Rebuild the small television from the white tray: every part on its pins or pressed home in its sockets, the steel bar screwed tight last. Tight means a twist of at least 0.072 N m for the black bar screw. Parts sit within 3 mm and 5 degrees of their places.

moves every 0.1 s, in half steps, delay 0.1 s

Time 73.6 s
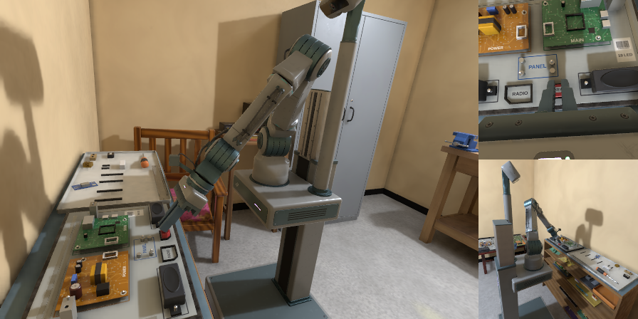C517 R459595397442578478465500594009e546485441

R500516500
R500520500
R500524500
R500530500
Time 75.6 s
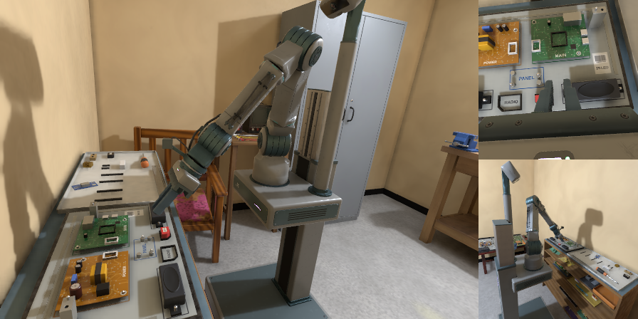C517 R451586405442578479466500594022e541479449

R421502598500502502506
R415502604
R415502604500502502506
R415500604500504502500
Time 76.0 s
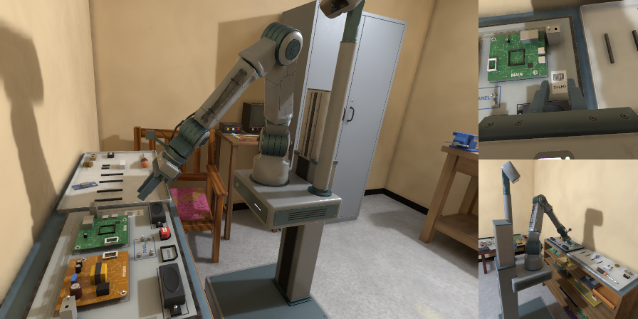C517 R434587426440578479467499594034e528476455

R415500604500504502506
R415500604
R413500606498502502506e416500568
R413500606
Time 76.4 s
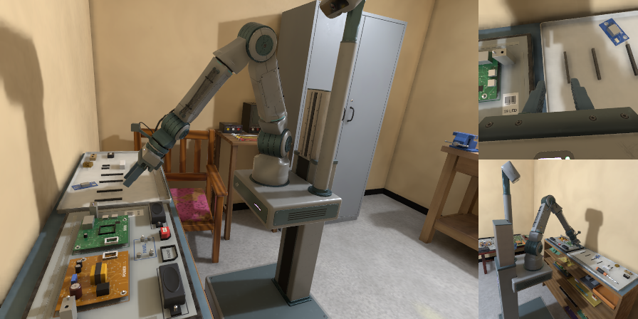C517 R414587450439577480469499595046e507475468

R413500606500504502506
R413502608
R413502606500504502505
R413500610
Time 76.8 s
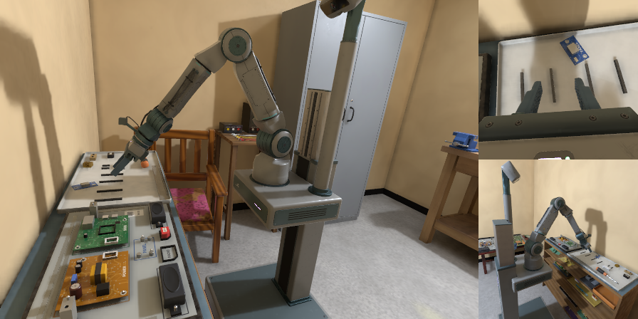C517 R395588472438576482471499596057e491478484

R415500606500504502506
R413498608
R413500606500502502506e445540533
R415500604500502502500
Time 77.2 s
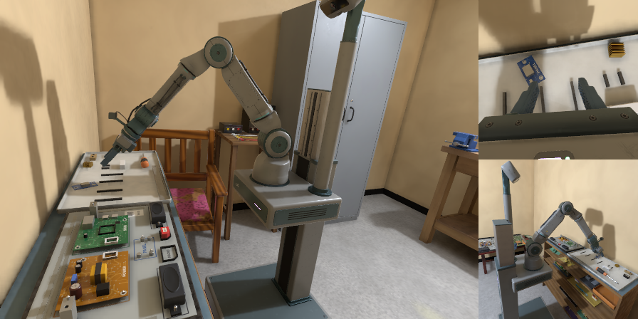C517 R376588495437576483473499596069e479485496

R419500598500502502504
R428500590500504502500
R440500576
R453500555
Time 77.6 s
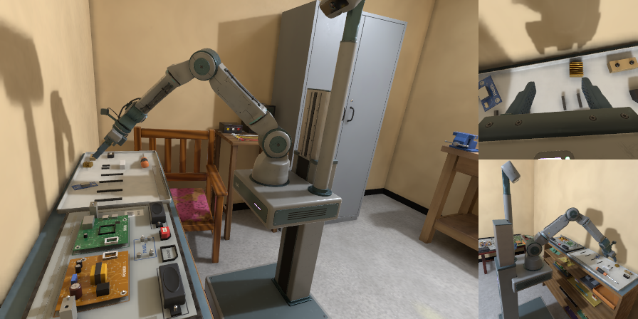C517 R361588514436575484474499597073e468495500

R467500539
R483498520
R496498506500500502500
hold
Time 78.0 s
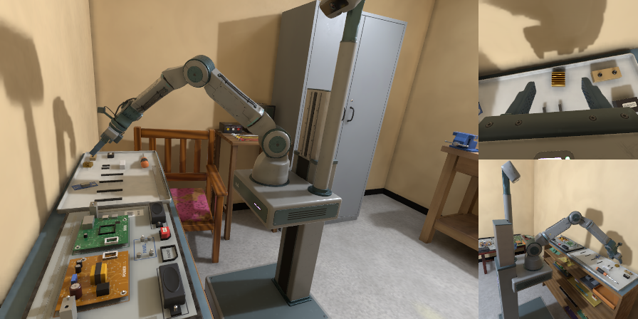C517 R356588519436575484474499597073e465499502

hold
R482514494498506502486
R468532491498510502474
R464548489498510502500
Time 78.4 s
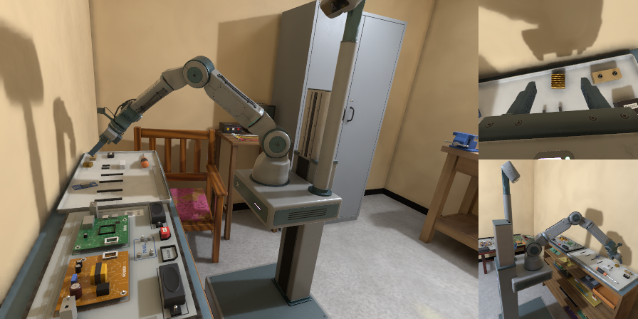C517 R353592518435574485478500598047e463502501

R470550493500510502500
R482544494
R492538496
R498522500
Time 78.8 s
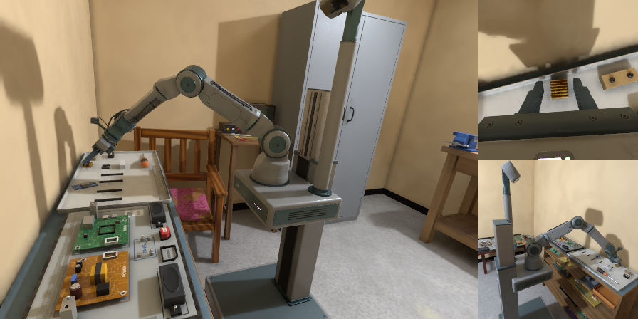C517 R349601517434574488482500598047e458509501

hold
hold
hold
R500500500500502500471
hold
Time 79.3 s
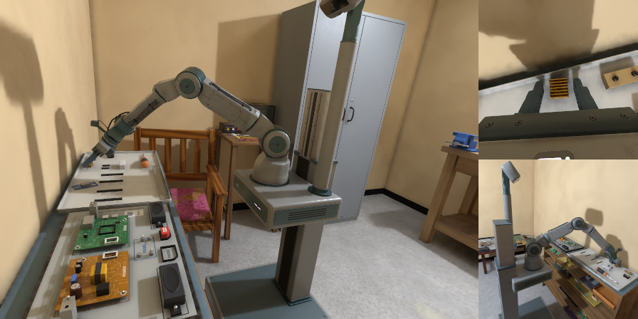C517 R349602517433574488482500598047e458509501

hold
hold
R500488500
R500466500
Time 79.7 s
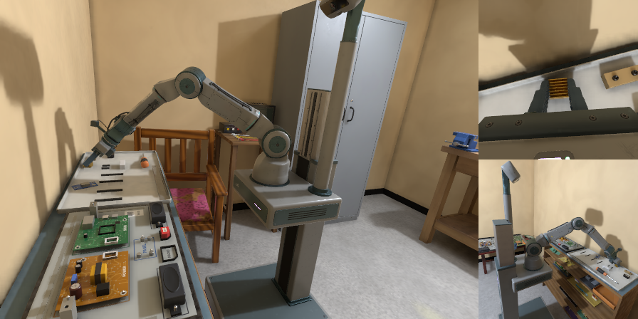C517 R349602517433574489483500599028e458509501

R504440496500498500500
R508422486500494500500
R517418468500486500500
R531424443500478500500
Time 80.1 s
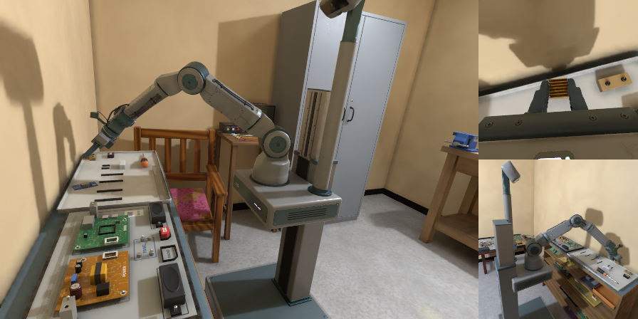C517 R350589515434574487480499598028e463501498

R548442417500468500500
R559468396500460500500
R565488384500454500500
R569498380500452498500
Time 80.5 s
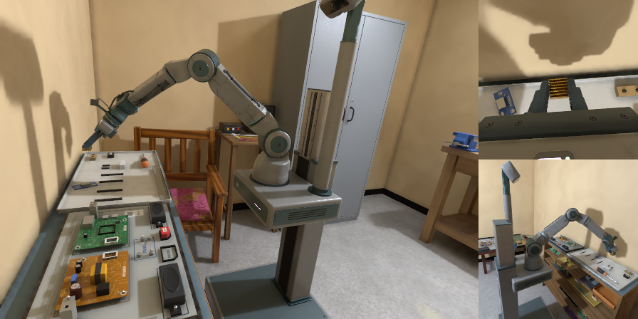C517 R359579500437573474461499592028e471493496

R571498378500450498500
R571500378500450498500
R571502378498452500500
R571500380498452500500
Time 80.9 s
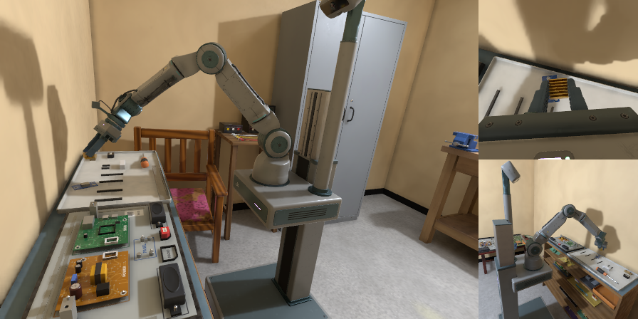C517 R374578474451574454431499572028e477487493

R573500382500452500500
R573500382500452498500
R573500382500452498500
R571500384500452500500
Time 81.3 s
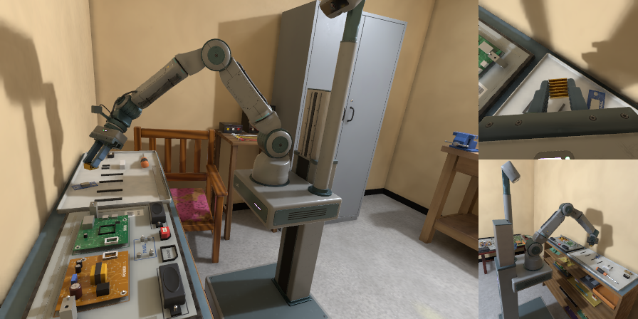C517 R391578446473574438408500540028e480485487

R573500384500452500500
R575500386500452500500
R573500388500452500500
R571500388500452500500
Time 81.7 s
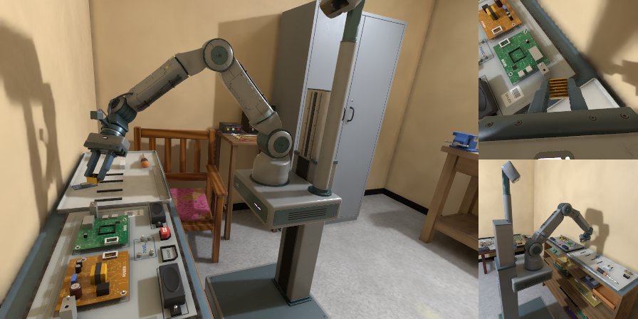C517 R405578424493574433401500510028e481486482

R567502394500456500500
R562506406500460498500
R550518425500468500500
R538542441500476500500
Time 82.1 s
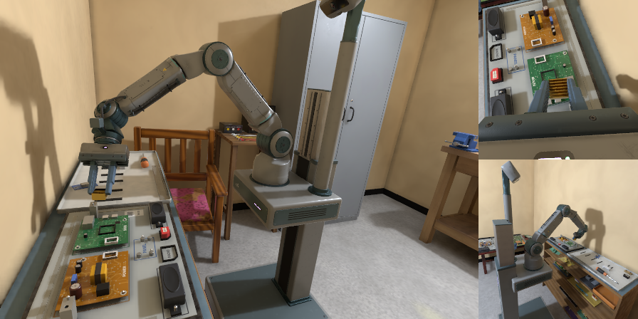C517 R420579402515574434403500477028e480490473

R525552461500484500500
R510550484
R502534498
hold
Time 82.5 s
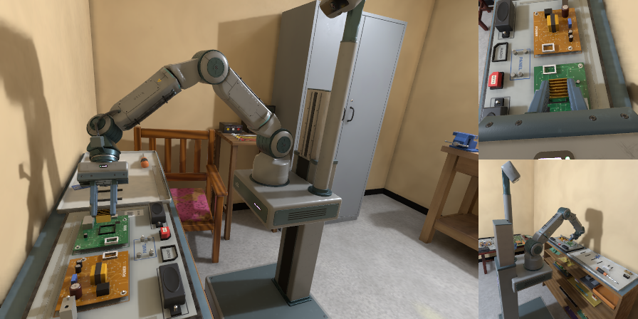C517 R426589393523574437406500465028e476496467

R500502500500500500500
hold
hold
R502500502
R506502504500498498500
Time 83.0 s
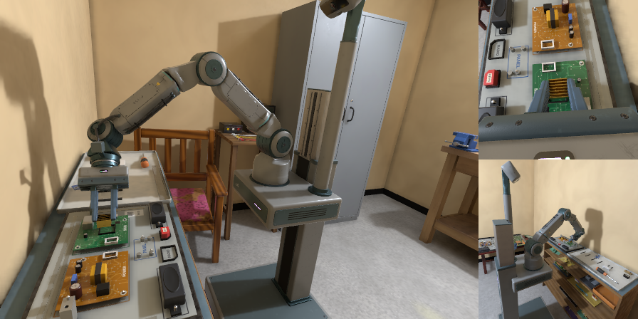C517 R426591393523574437406500465028e476497467

R506506506
R504508504
R502510502
R500510500
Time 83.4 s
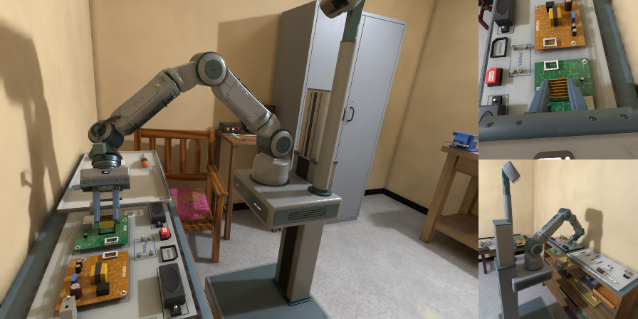C517 R427592394525574437407501464028e475497467

R498510500
R498510500
R500510502
R500508502
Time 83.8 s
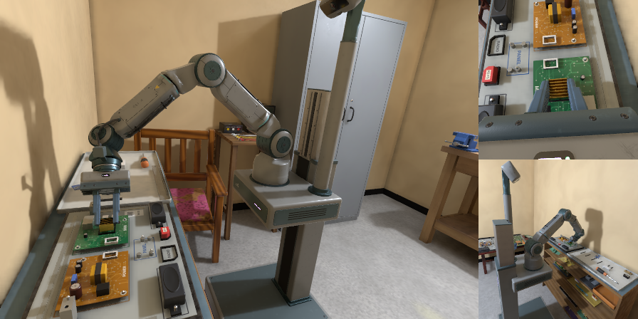C517 R427594394525574437407501464028e474499467

R500508500
R500510500
R500512500
R500516500500500500500
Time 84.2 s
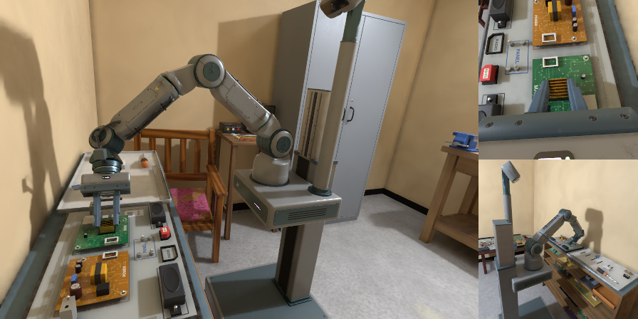C517 R427595394524573437407500464028e474499467

R500522500
R500526500
R500530500
R500534500
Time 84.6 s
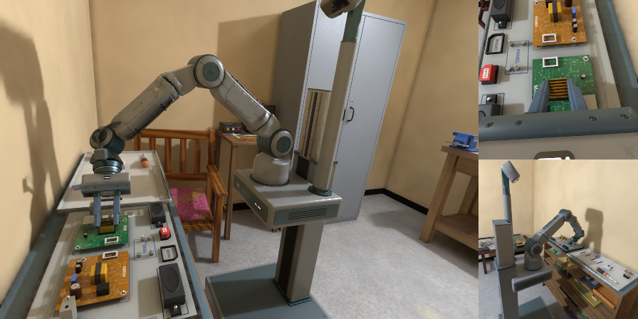C517 R427595394524572435407500464028e473500467

R498502498502500500500
R498502498
R500502500502500500500
R500502500
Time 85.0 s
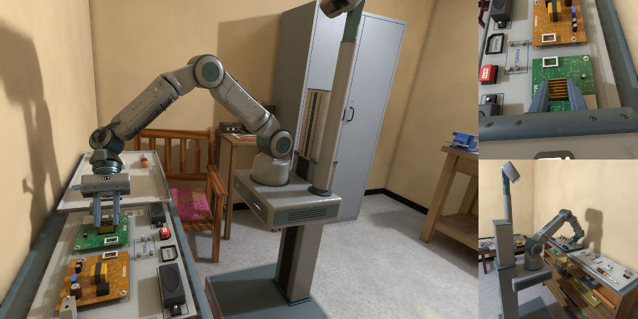C517 R427595394525572436407500464028e473500467

hold
hold
R500502500502500500513
R500502500504500500500
hold
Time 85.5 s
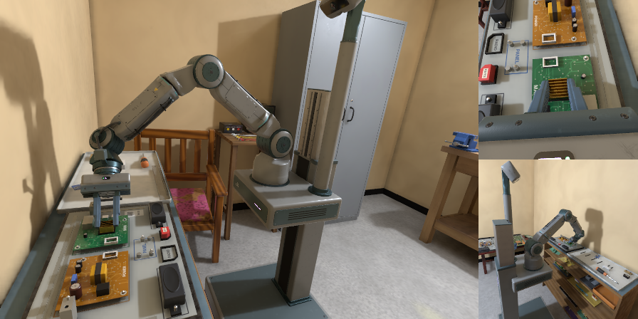C517 R427596394524573436407500464041e474500467

hold
R500494502
R500474502
R498452504500502500500
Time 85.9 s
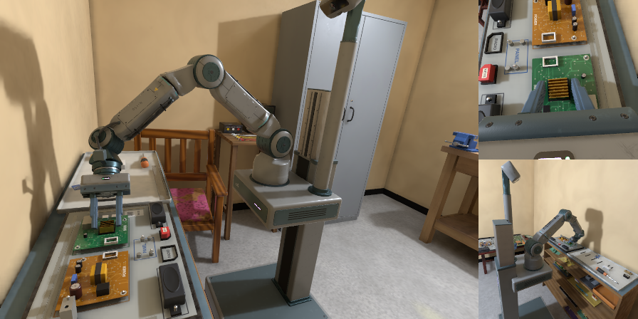C517 R427595394525574437407501464041e475498467

R490436516500508500500
R479438535500516500505
R465456557500524500500
R454478577502532500506
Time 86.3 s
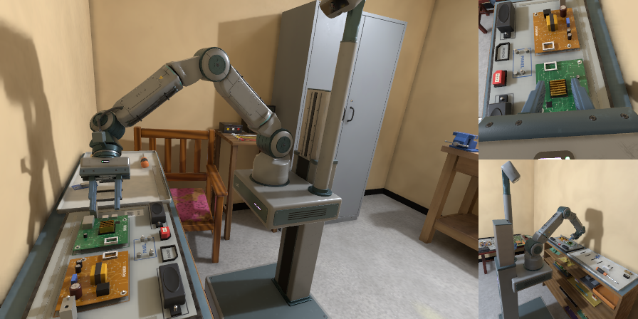C517 R423582399519574435404500472046e479491472

R440492596502540500500
R435496606502546500505
R431498616502548500500
R429498618504550500506
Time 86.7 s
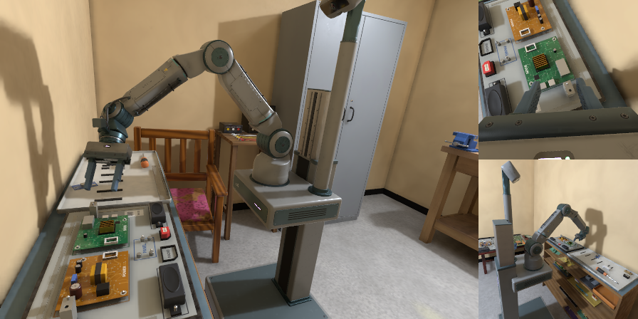C517 R411580420499575433400501502057e481486481

R427498620504550500500
R429500620502550498505
R429500622502550498500
R431498620502550500504
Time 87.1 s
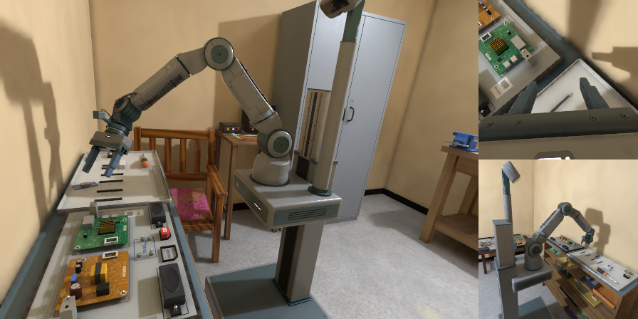C517 R397580442479576438406501534068e481484486

R437498610502544500500
R444502595502540500503
R454516579502532500500
R466528561502526500500
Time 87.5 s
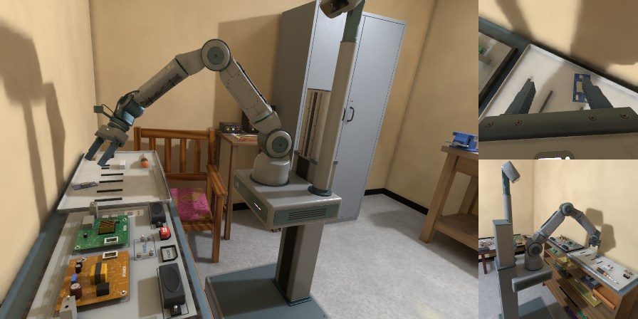C517 R383580465461577449422501563075e479485491

R481536537500514500500
R492536516500506500500
R498524504
hold
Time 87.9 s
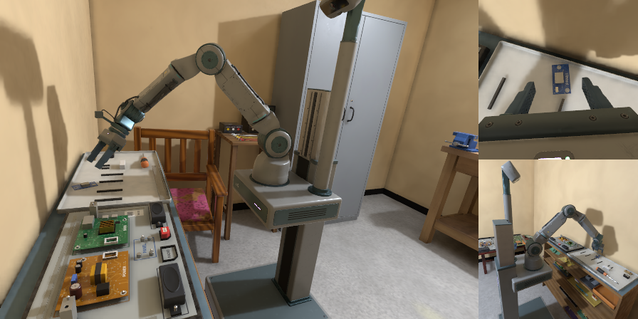C517 R378588474455577455430501572075e475489493

hold
R500502498500500500486
R492512490
R484522482502502502481
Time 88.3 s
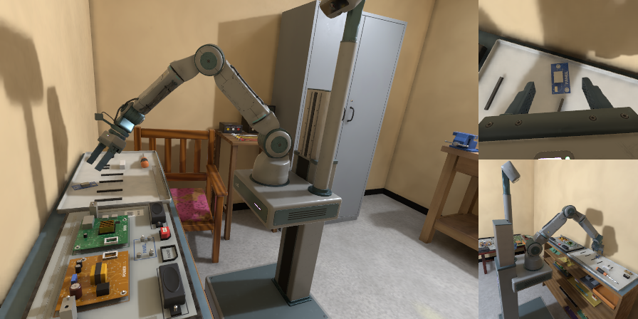C517 R378588474455577455430501572061e474490492

R477532477
R475538475502502504493
R479542479
R488542484
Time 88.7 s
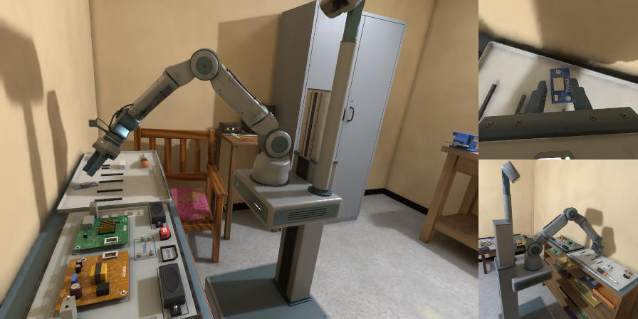C517 R374596469453577457431499573037e469495490

R494536494
R498528498
R500514500
R500504500
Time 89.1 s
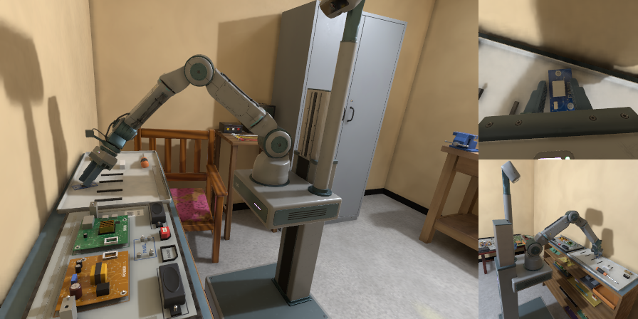C517 R372602468453577457431499573037e466499490

hold
hold
R500500500500500500472
hold
hold
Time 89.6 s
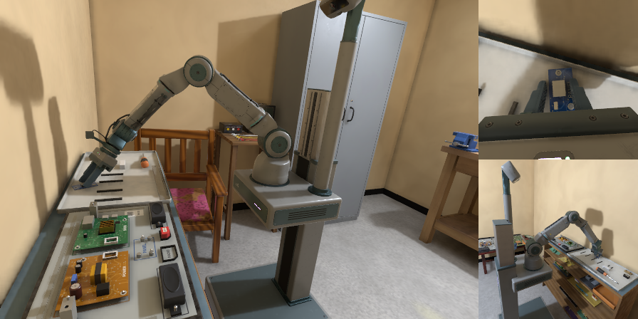C517 R372603468453577457431499573020e466499490

hold
R500488500
R502466500
R506440494500504502500
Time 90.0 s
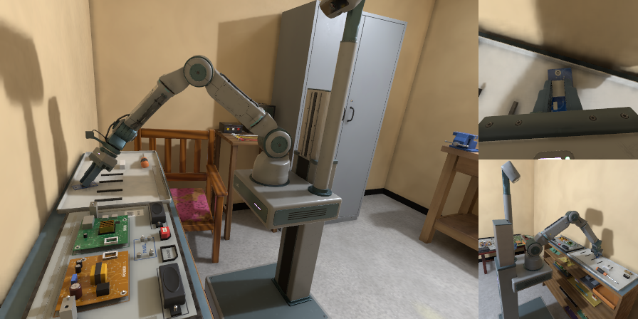C517 R372601468453577457431499573018e468497490

R514422484500510500500
R527420467500522500500
R545436445498536502500
R550460439498540504500
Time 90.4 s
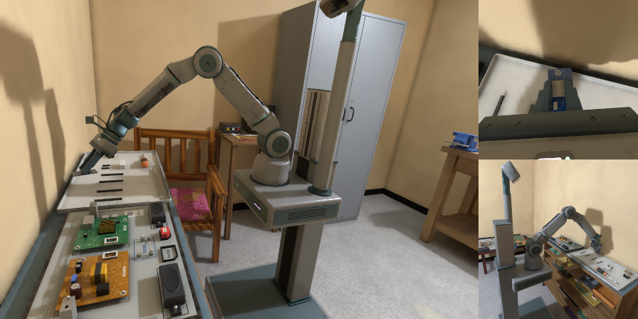C517 R375588464449577461438499578018e476489486

R541482451498532504500
R529494465498524504500
R525498471498520504500
R527498471498520502500e523490477
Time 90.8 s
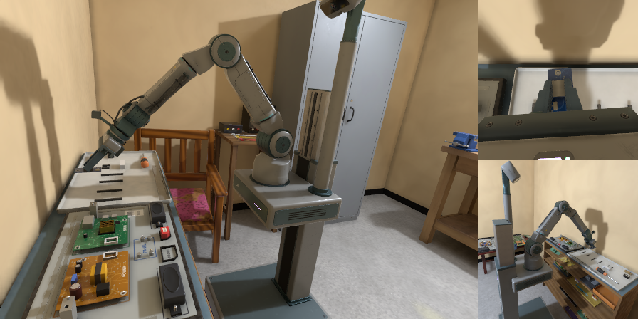C517 R384582453438574474460498592018e488481480

R527500471500520502500e534496439
R529500467500522504500e548504409
R533498461498526506500e559512396
R535496461498528506500e563516398
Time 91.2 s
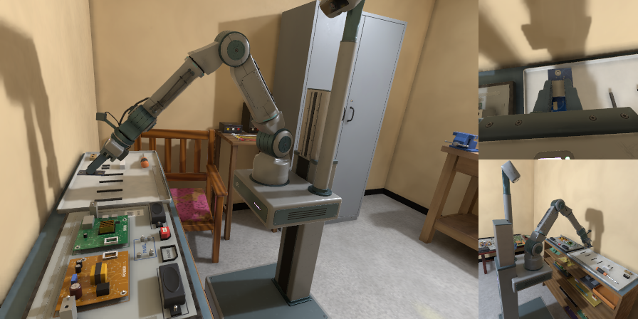C517 R391582446433572484475498597018e497481464

R533494461500528506500
R537496459500530506500
R552496441500542506500
R572494420500556506500
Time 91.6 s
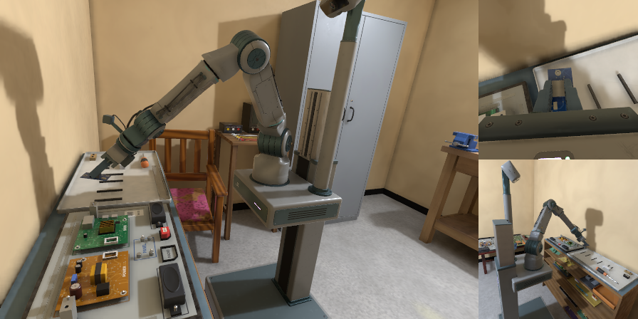C517 R398581438428569499497498600018e512486446

R586496408500564504500
R592502406500566500500
R594506408498564494500
R596510405496564492500
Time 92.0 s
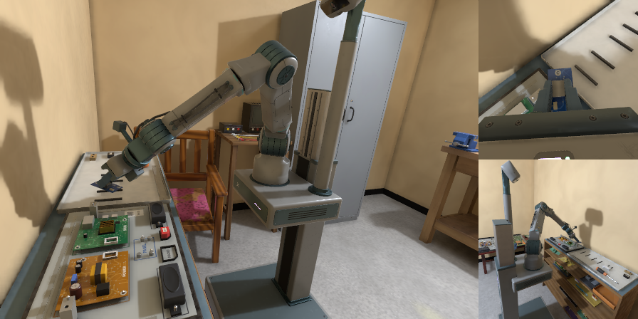C517 R417580419433568531541499591018e524495432

R596512403494566490500
R595512401492566490500
R586510410490560490500
R576510420492552494500
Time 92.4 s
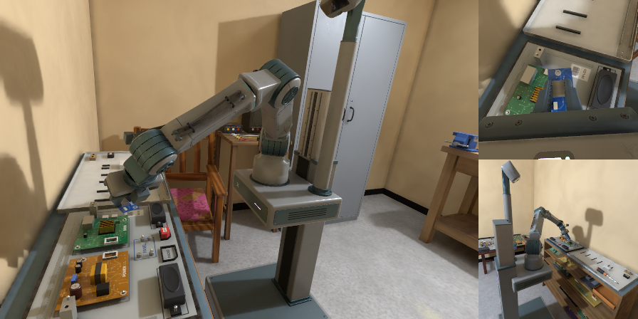C517 R435582401454573551574499567018e523505425

R562518436496544496500
R549532449498536498500
R529540469498522498500
R510540488498510500500
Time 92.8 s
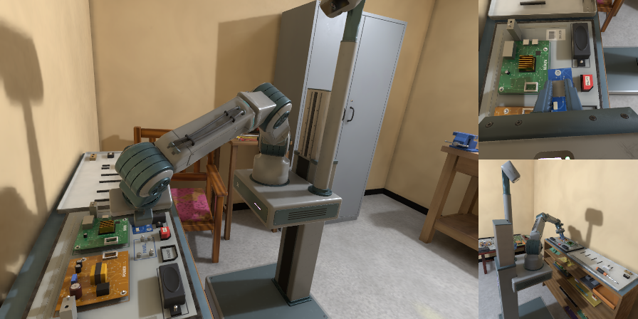C517 R449586387475576560592499540018e518519418

R502526498
hold
R500500500500500500500
hold
